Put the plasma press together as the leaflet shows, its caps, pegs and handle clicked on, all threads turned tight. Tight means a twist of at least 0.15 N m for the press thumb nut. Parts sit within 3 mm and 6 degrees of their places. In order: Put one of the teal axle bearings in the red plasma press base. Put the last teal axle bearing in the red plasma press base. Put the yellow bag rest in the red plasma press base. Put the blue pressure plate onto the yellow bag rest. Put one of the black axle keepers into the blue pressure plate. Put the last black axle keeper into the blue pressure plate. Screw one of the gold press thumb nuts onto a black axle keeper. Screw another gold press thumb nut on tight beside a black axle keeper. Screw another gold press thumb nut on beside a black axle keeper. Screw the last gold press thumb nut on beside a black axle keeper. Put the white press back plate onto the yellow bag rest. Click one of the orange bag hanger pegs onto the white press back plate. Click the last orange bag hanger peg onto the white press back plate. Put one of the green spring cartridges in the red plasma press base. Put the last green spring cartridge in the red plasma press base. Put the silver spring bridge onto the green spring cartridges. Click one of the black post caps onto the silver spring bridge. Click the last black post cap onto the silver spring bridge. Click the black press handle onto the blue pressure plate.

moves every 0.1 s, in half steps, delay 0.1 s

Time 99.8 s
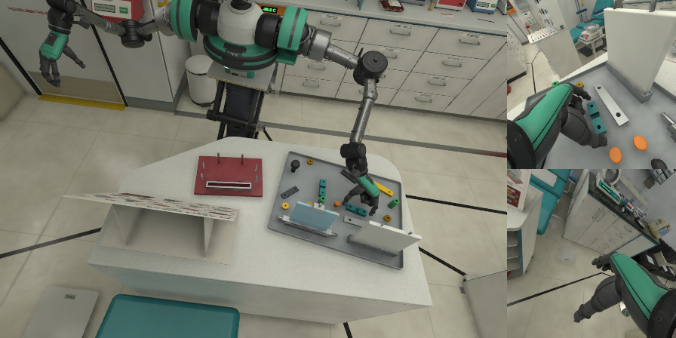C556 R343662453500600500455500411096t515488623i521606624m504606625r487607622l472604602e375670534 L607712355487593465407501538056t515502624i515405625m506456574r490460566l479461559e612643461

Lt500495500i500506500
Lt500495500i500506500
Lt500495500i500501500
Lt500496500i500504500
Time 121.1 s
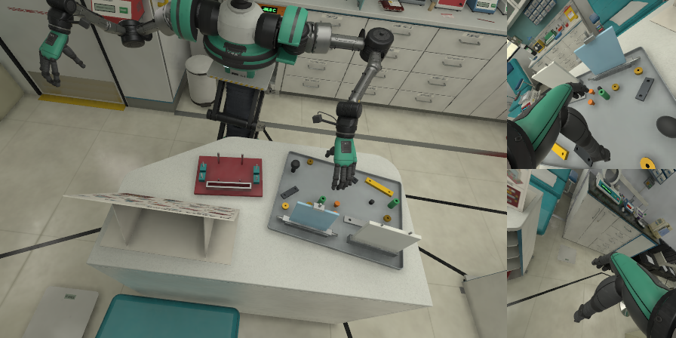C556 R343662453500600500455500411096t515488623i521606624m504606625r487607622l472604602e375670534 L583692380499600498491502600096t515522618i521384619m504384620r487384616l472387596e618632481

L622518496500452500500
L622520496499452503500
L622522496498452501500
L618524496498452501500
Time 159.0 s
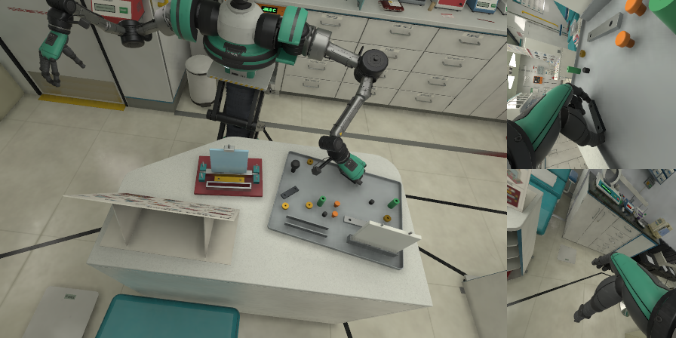C556 R343662453500600500455500411096t515488623i521606624m504606625r487607622l472604602e375670534 L608714391536587535429501570047t513497624i514412625m506456573r490460565l479461559e612641461

L501498502
L501488502i501506500m500500497r500499498l500499498
L500470500
L497446499
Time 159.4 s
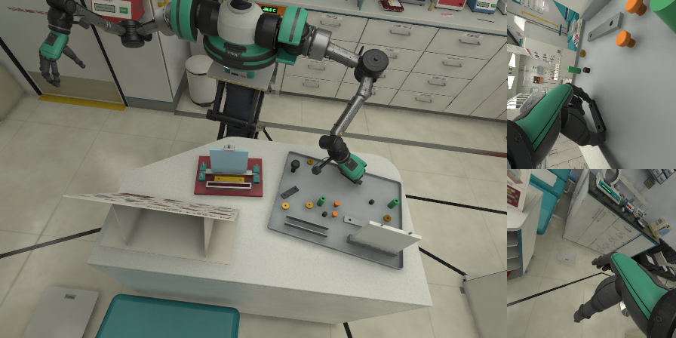C556 R343662453500600500455500411096t515488623i521606624m504606625r487607622l472604602e375670534 L608713391535587535429500570046t515496624i515413625m506456570r490460562l478460556e612641462

L494422499500502500500
L484400494500506500500t499495500
L472388490500510500500
L454388485499516498500
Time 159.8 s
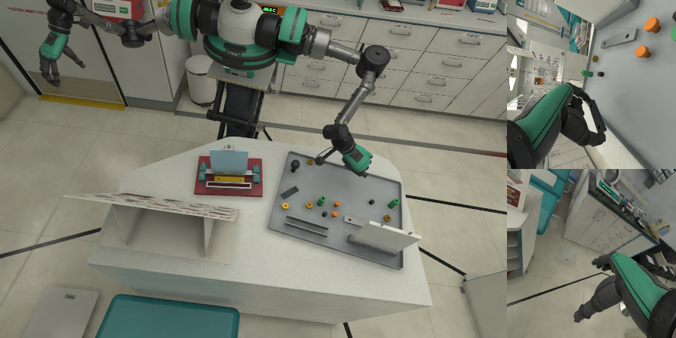C556 R343662453500600500455500411096t515488623i521606624m504606625r487607622l472604602e375670534 L606697390536587534430501571046t515496624i515413625m506456568r490459561l479460555e614638464

L437394482499522498500
L421406478497528499500
L408420475496532498500
L400432476496534498500
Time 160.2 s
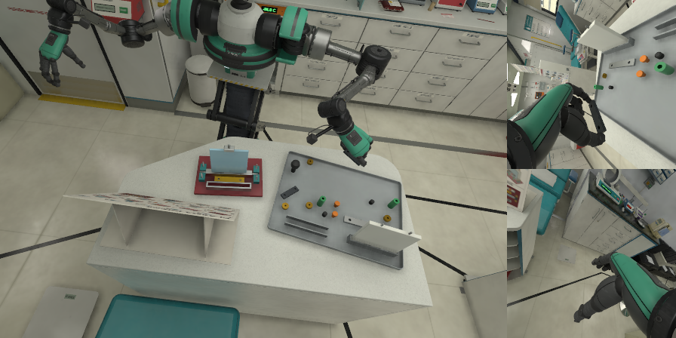C556 R343662453500600500455500411096t515488623i521606624m504606625r487607622l472604602e375670534 L596676387540587528440502580046t514496624i515413625m506456568r490459561l479460555e612637461

L393442477496534501500e471488450
L387448479496534501500
L384454484494532499500
L382460490497530499500
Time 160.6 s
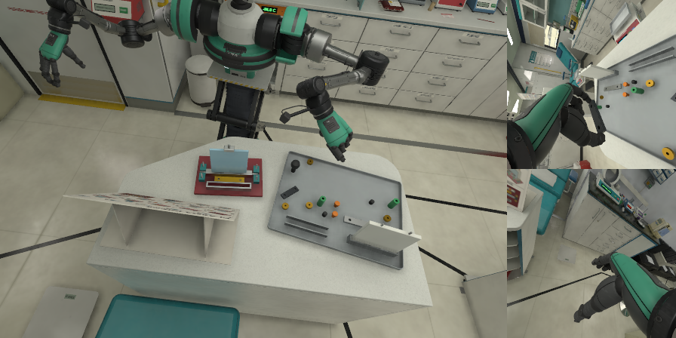C556 R343662453500600500455500411096t515488623i521606624m504606625r487607622l472604602e375670534 L570661380547587512466506594046t514496624i515413625m506456568r490459561l479460555e605635449

L380464493498526501500
L380468496497524502500e438484443
L379472499498522501500e434472448
L379478499498522501500e430452456
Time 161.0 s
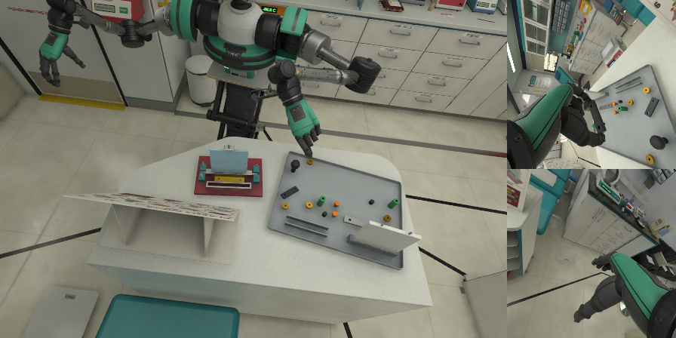C556 R343662453500600500455500411096t515488623i521606624m504606625r487607622l472604602e375670534 L544653378548588500486508599046t514496624i515413625m506456568r490459561l479460555e593632436

Re501500502 L377484496498520501500e426434465
L376490494500518500500e419428472
L377496493503516501500e408434477
L377500496503512501500e402456479
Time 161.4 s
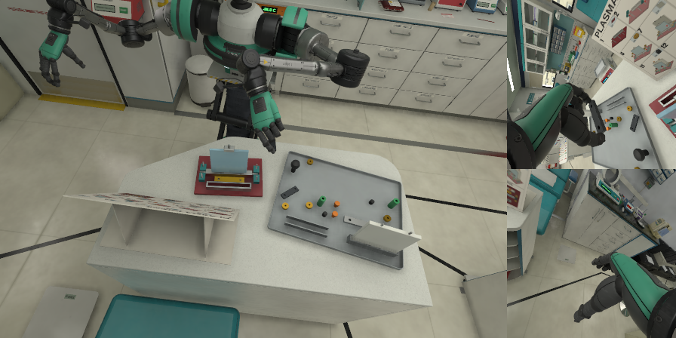C556 R343662453500600500455500411096t515488623i521606624m504606625r487607622l472604602e375670534 L517649377548587492501508600046t514496624i515413625m506456568r490459561l479460555e575619428

L376504501503508501500e393466485
L376508513504504499500e386472492
L381514524506498498500e381474502
L391538532504494499500e388494505
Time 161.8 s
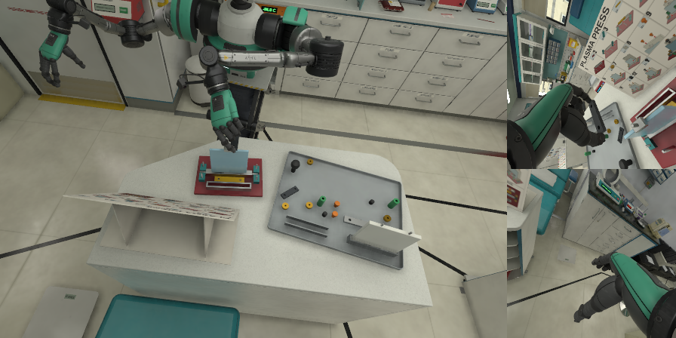C556 R343663453500600500455500411096t515488623i521606624m504606625r487607622l472604602e375670534 L493650376548587492507506600046t514496624i515413625m506456568r490459561l479460555e551610424

L407562533504492499500
L431590527504494499500
L452608518503496501500
L470618513501496502500e461556495
